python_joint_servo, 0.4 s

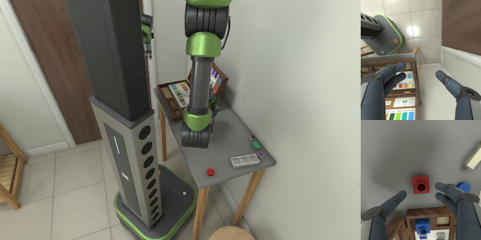R joints -34 -27 117 -37 -74 -111, 315 -139 871, 0 1 -100, -87 50 0, 57, tips 0 -37 146, 12 36 147, -12 36 147. L joints 24 -7 131 -16 -87 -159, 398 394 1042, 0 0 -100, 66 75 0, 59, tips 0 39 146, 12 -38 147, -12 -37 147. Torso joints 738. Base. Camera -489 -590 1700, 57 46 -68, 64 -77 2
right.servo_j([-0.589, -0.464, 2.050, -0.638, -1.292, -1.941])
right.gripper.move(0.057)
right.move_thumb(0.000, -0.037, 0.146)
right.move_index(0.012, 0.036, 0.147)
right.move_middle(-0.012, 0.036, 0.147)
left.servo_j([0.417, -0.119, 2.293, -0.275, -1.525, -2.783])
left.gripper.move(0.059)
left.move_thumb(0.000, 0.039, 0.146)
left.move_index(0.012, -0.038, 0.147)
left.move_middle(-0.012, -0.037, 0.147)
torso.move(0.738)
base.move(0.000, 0.000, 0.000)

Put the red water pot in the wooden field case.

right.servo_j([-0.593, -0.459, 2.030, -0.645, -1.282, -1.929])
right.move_thumb(0.000, -0.038, 0.146)
right.move_index(0.012, 0.037, 0.147)
right.move_middle(-0.012, 0.037, 0.147)
left.gripper.move(0.060)
left.move_thumb(0.000, 0.040, 0.146)
